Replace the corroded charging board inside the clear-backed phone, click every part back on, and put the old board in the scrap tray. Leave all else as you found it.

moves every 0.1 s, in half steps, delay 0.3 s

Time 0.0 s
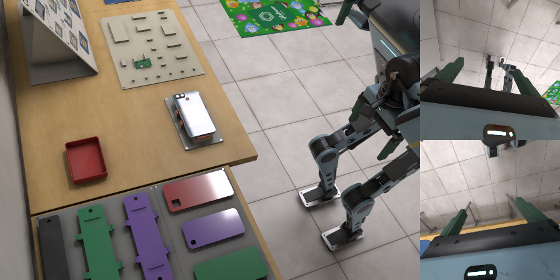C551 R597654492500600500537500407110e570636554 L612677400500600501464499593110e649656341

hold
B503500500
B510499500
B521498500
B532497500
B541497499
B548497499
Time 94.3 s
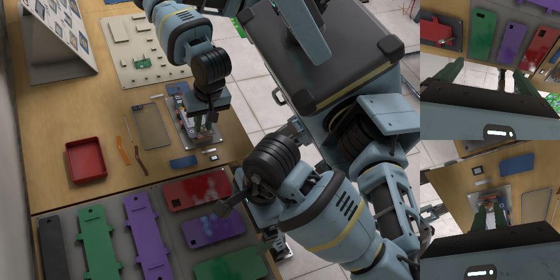C551 R516705420500600501407501462018e477646486 L536677340499600500464499593110e598652303

hold
R500502500500500500488
hold
hold
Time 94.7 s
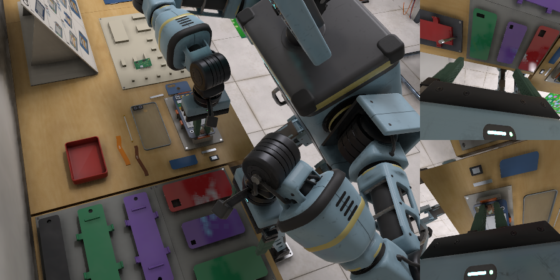C551 R516706420500600501407500462018e477647486 L536677340499600500464499593110e598652303

hold
hold
R500502500502500494500
R500500500504500487500
R500500500506500481500
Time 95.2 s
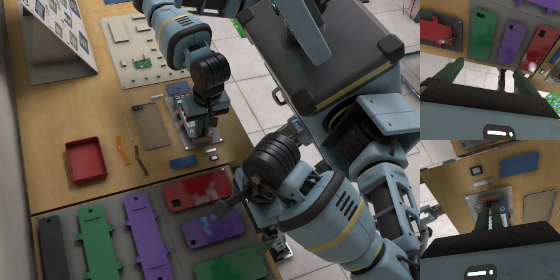C551 R516706420500600501407501462008e477647486 L536677340499600500464499593110e598652303

R500500500506500483500
R500500500506500489500
R500500500503500499500
R500496500497500509500
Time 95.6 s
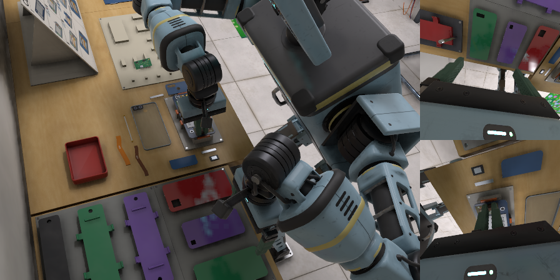C551 R516706420512599505408513463008e476650487 L536677340499600500464499593110e598652303

R500494500492500516500
R500494500494500513500
R500498500498500506500
hold
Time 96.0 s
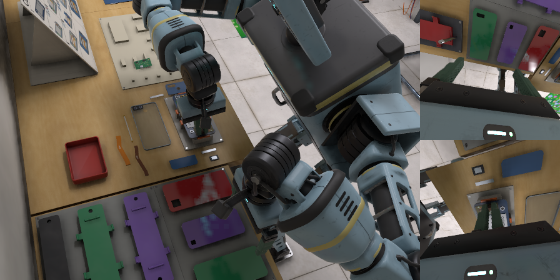C551 R516705420507600503408507463008e477648487 L536677340499600500464499593110e598652303

R500500500
R500498500
R497490497
R492482493
R475478481
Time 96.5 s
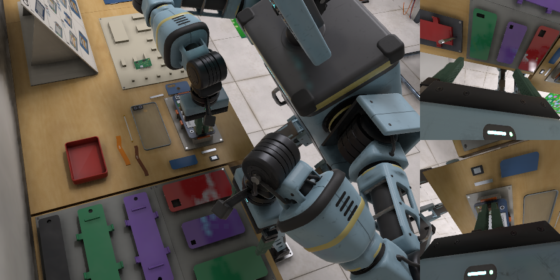C551 R516705420504600502407504462008e477647486 L536677340499600500464499593110e598652303

R456482468
R436500453e505500480
R424520445
R436540453
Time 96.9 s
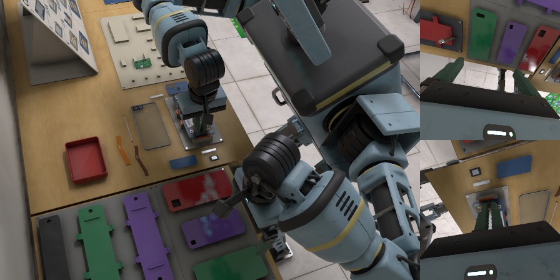C551 R510701415504600502407504463008e477646485 L536677340499600500464499593110e598652303

R458552469
R478544484
R489532494
R496520499
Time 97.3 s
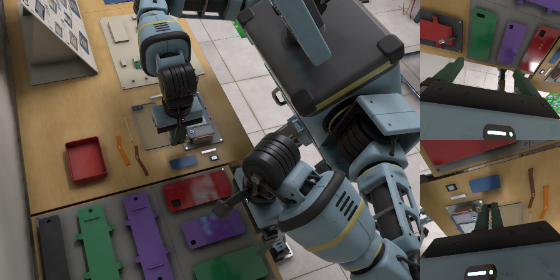C551 R497708405504600502407505463008e478651480 L536677340499600500464500593110e598652303

R500512500
hold
hold
R500502500500500500510
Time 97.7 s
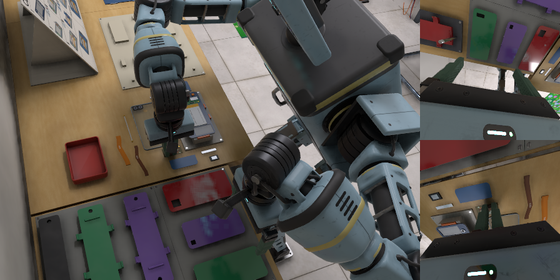C551 R496713405504600502407504462008e478653479 L536677340499600500464499593110e598652303

hold
R500500500
R500498500
R499488504
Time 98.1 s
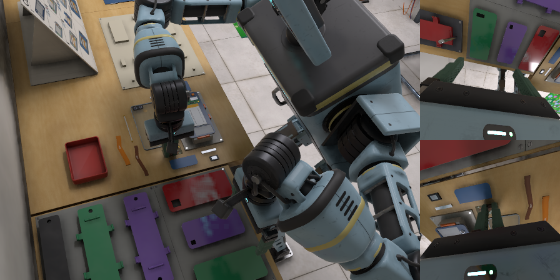C551 R496713405504600502407504462018e478653479 L536677340499600500464499593110e598652303

R496476511
R490466528
R484462547500500500497
R474462569499498502500
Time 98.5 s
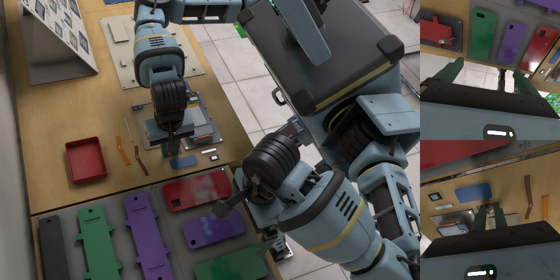C551 R496710406504600502407504462018e478652480 L536677340499600500464499593110e598652303

R468468588
R467474599e494484604
R466482600500498500500
R464488600
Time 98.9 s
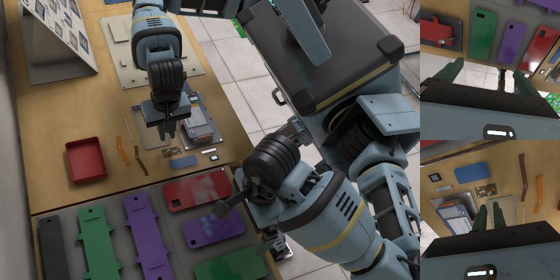C551 R490702420503600501408503462015e475649495 L536677340499600500464499593110e598652303

R464492600
R463494602502500501500
R465496602501498503500
R466500600e533506596
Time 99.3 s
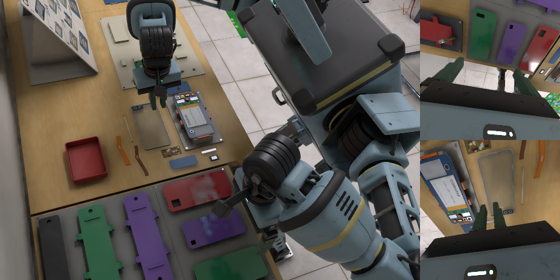C551 R482699442502600501408502461015e476648519 L536677340499600500464499593110e598652303

R464504600e539506591
R464506600500498500500
R465510598
R470516587
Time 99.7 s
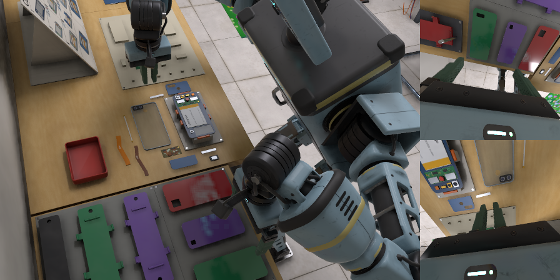C551 R476699461501600501408501460015e484650540 L536677340499600500464499593110e598652303

R477520568
R486520542499500502500
R491518520
R497512508
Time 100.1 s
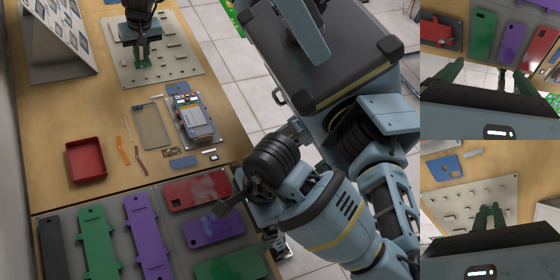C551 R468702483501600500409501459015e493655555 L536677340499600500464499593110e598652303

hold
R501502498
hold
hold
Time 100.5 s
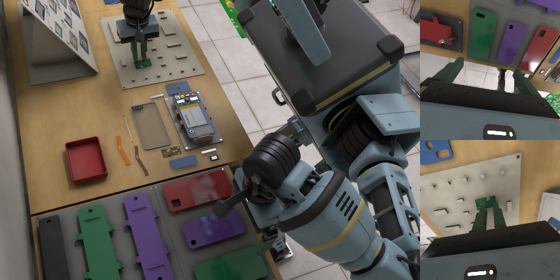C551 R467705486500600500409500459015e494656558 L536677340499600500464499593110e598652303

hold
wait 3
R504512495502512501500
R505522491502524501500
R504522493500518500500
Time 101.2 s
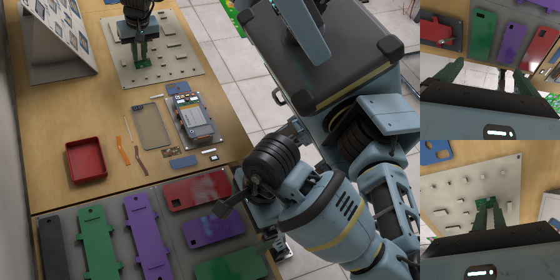C551 R467705485500600500409500459015e494656557 L536677340499600500464499593110e598652303

R503516497
R500510500
R500506500
R500504500
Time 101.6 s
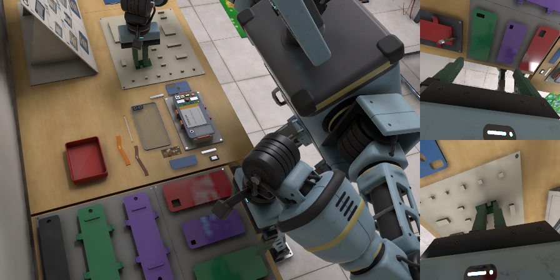C551 R468709484500600500405500470015e493658557 L536677340499600500464499593110e597652303

hold
R500502500500500500492
hold
hold
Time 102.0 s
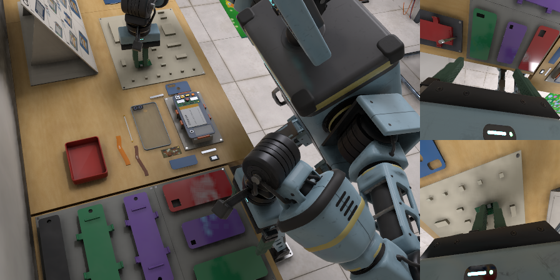C551 R468710484500600500405500470014e493658557 L536677340499600500464499593110e598652303

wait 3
R503492497
R508482490e496486494
R520472473500498500500e487482483
R532468454500496500500e479478468
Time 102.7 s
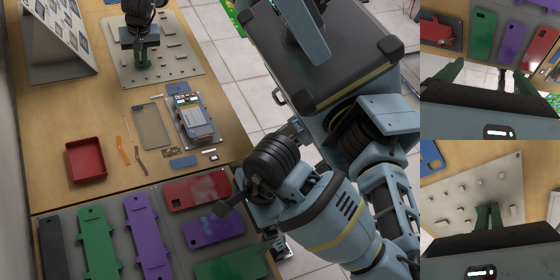C551 R468710484500600501405500470008e493658556 L536677340499600500464499593110e598652303

R548470432
R560474417500498500500
R564480412500498500500
R567486409500496500500
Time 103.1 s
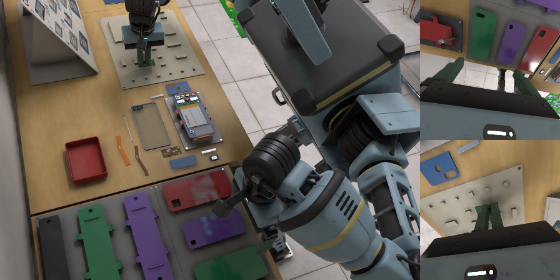C551 R475703474500600501405500468008e489653550 L536677340499600500464500593110e598652303

R567490409e463478405
R567494409498498499500e470474401
R566496411498496499500e476480395
R566500410e482486391
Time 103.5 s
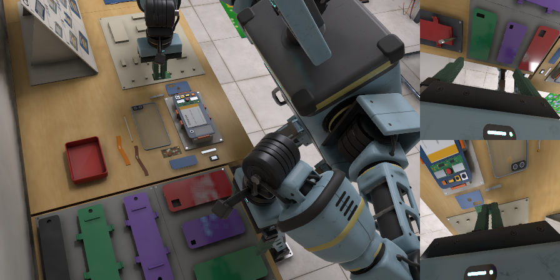C551 R490700455500600501406500466008e480649531 L536677340499600500464500593110e598652303

R567502409e490486387
R564506410500498500500e498486387
R555510424500496500500
R546512438
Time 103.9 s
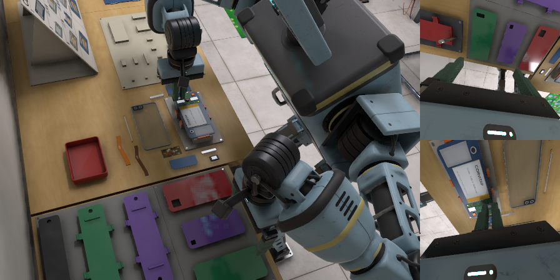C551 R503699438500600501406500465008e476645506 L536677340499600500464500593110e598652303

R531512460498498499500
R515512480
R505510491
R501506498
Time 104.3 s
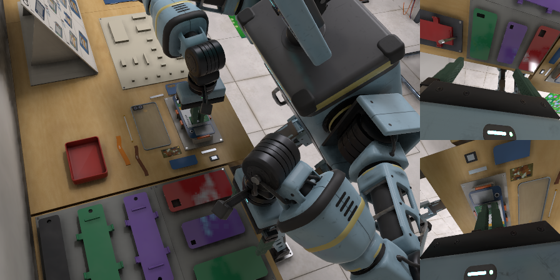C551 R515702421500600501407500463008e477644488 L536677340499600500464499593110e598652303

hold
hold
hold
hold
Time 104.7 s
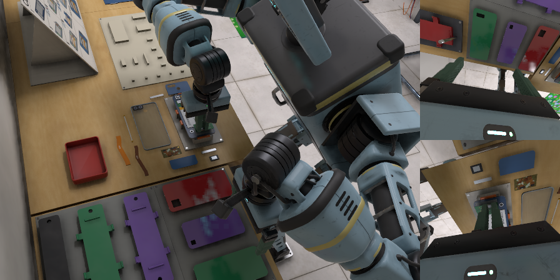C551 R516703420500600501407501463008e477645487 L536677340499600500464499593110e598652303

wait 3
R500508500
R500516500497502501500
R500514500
R500508500
hold
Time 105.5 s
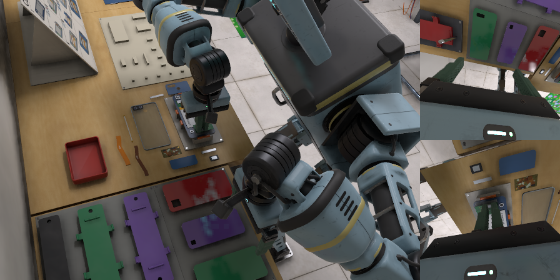C551 R516705420500600500407500463008e477646487 L536677340499600500464499593110e598652303

R500504500
hold
R500504500
R500506500
hold
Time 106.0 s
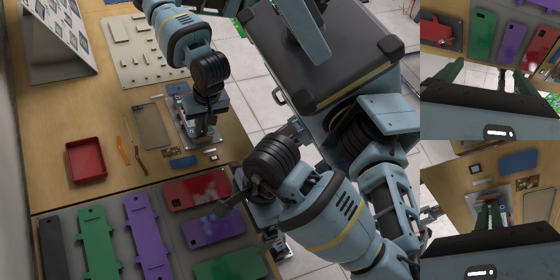C551 R516706420500600500407500463008e477647487 L536677340499600500464499593110e598652303

hold
R500504500
R500502500
R500500500
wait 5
R500498500
R500492500
R500488500
R500488500
R500492500
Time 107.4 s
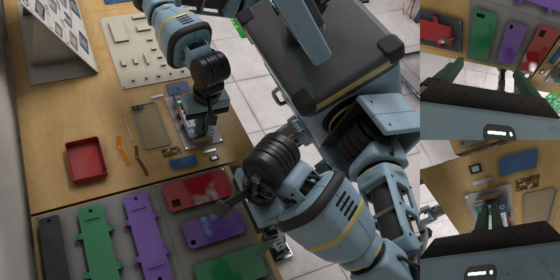C551 R516705421500600500407500463008e477646487 L536677340499600500464499593110e598652303

R500496500
hold
hold
hold
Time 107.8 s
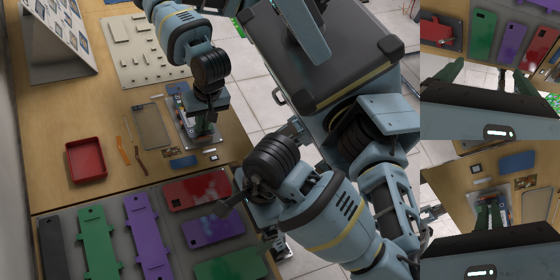C551 R516704420500600500407500463008e477645487 L536677340499600500464499593110e598652303

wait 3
R500506500
R500512500
R500512500
R498508499502500501500
R500506500
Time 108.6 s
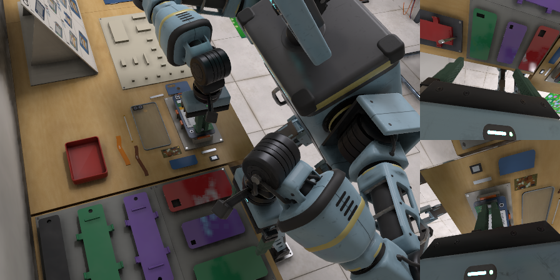C551 R516705421500600500407500463008e477646487 L536677340499600500464499593110e598652303

R500506500
hold
R500508500
hold
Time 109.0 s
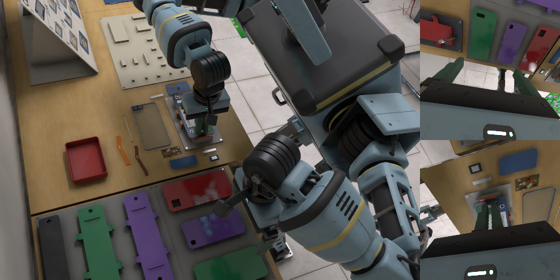C551 R516706421499600501407500463008e477646487 L536677340499600500464499593110e598652303

hold
hold
R500504500
R500500500
hold
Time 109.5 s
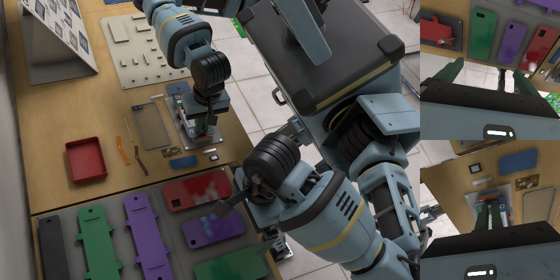C551 R516706421499600501407500463008e477646487 L536677340499600500464499593110e598652303

hold
R501498498
hold
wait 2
R500502500
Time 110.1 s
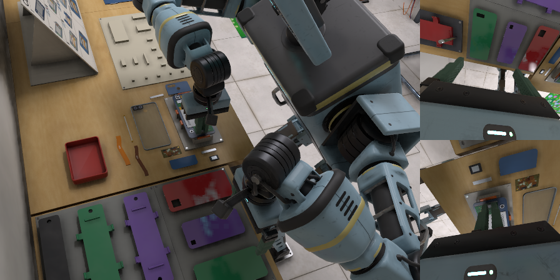C551 R516705420500600501407500463008e477646487 L536677340499600500464499593110e598652303

hold
R500496500
R499490502
R499488502
R500492500
hold
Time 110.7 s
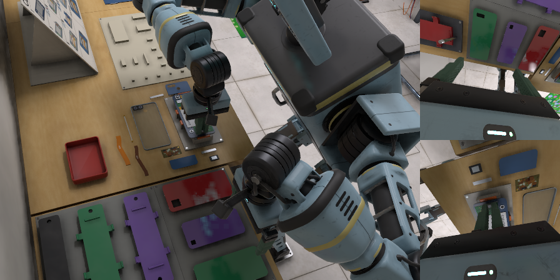C551 R516705420500600500407500463008e477646487 L536677340499600500464499593110e598652303

R500498500
hold
hold
hold
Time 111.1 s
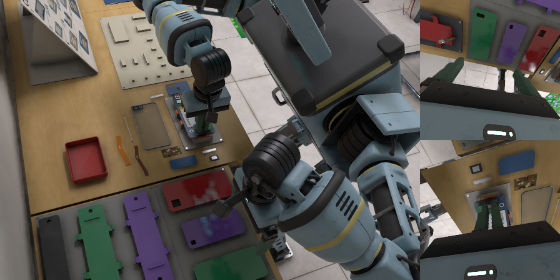C551 R516703420500600501407500463008e477645487 L536677340499600500464499593110e598652303

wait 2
R500508500499498497500
R499514502
R499514502
R500510500
R500506500
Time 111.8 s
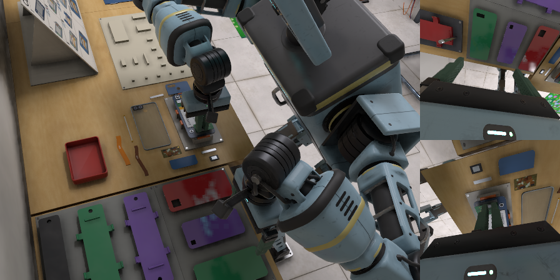C551 R516704420501600500407501463008e477647487 L536677340499600500464499593110e598652303

R500506500
R500508500
hold
R500510500e499500502
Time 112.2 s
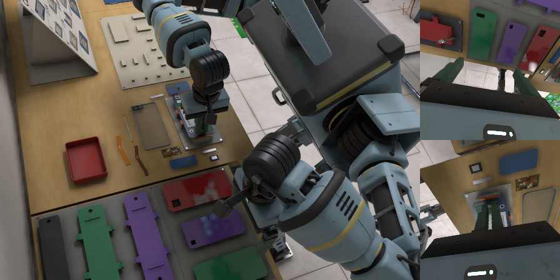C551 R515706421500600500407500463008e477647487 L536677340499600500464499593110e598652303

Re499500502
hold
hold
hold
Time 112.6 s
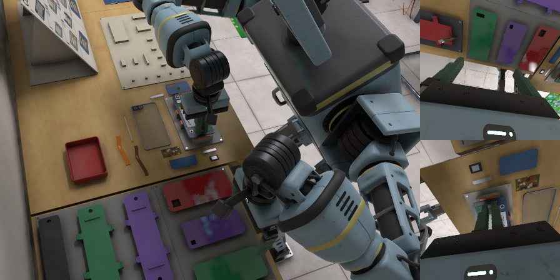C551 R515706421500600500407500463008e477646487 L536677340499600500464499593110e598652303

R500506500
R500502500
R500500500
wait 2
R500500500
hold
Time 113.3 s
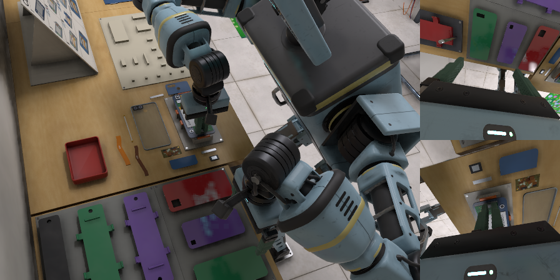C551 R515706421501600500407501463008e477646487 L536677340499600500464499593110e598652303

hold
R500498500
hold
R501498498
R501500496
R501504496
R501506498
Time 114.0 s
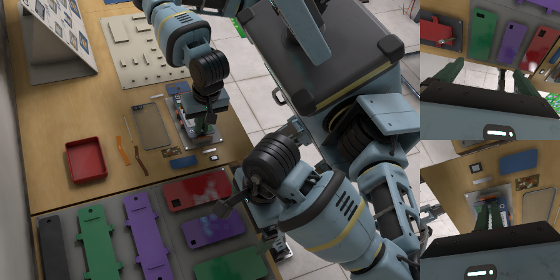C551 R515705421501600500407501463008e477646487 L536677340499600500464499593110e598652303

R500506500
hold
R500502500
R500504500
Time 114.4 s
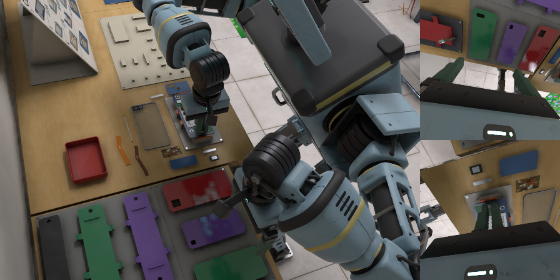C551 R516706420501600500407501463008e477647487 L536677340499600500464499593110e598652303

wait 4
R500502500
R500500500
hold
hold
